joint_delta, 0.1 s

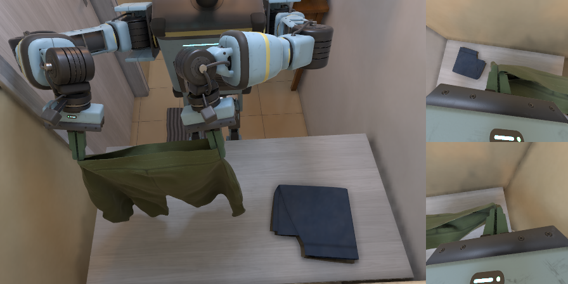R joints 131 48 -85 95 81 -102 38, 521 -315 566, 53 -20 -82, 1 -97 24, 3. L joints 132 4 -89 72 84 -101 60, 529 14 555, 54 20 -82, 1 -97 -23, 2. Torso joints 506. Base. Camera 814 7 1153, -46 -1 -89, 4 100 -3

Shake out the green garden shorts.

R500500500501499500500501 L500500500500500499500498 B500500500
